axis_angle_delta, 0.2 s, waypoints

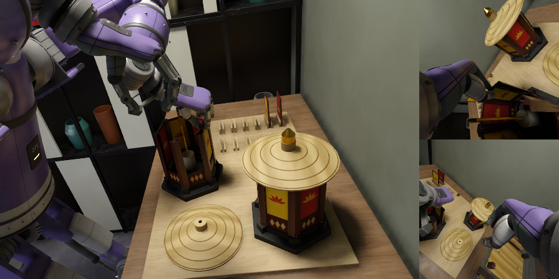R 388 -139 374, 0 0 -100, 98 18 0, 34, tips 15 22 124, 21 72 125, 4 71 125, -12 72 122. L 446 77 194, 11 36 -93, -99 14 -6, 0, tips 15 -38 125, 16 -53 126, 7 -45 63, -10 -43 57. Base. Camera 513 -567 564, -8 84 -54, 99 0 -15

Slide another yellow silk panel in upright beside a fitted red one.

right position: 0.0 0.0 0.0; gripper: 3.5; thumb: 0.0 0.0 0.0; middle: 0.0 0.0 0.0; ring: 0.0 0.0 0.0
left position: -0.1 0.0 -0.3; rotation: -0.73 0.58 -0.36 0.1; thumb: 0.2 -1.0 -0.3; index: 0.2 1.0 -0.3; middle: 0.0 0.0 0.0; ring: 0.0 0.0 0.0
base: 0.0 0.0 0.0
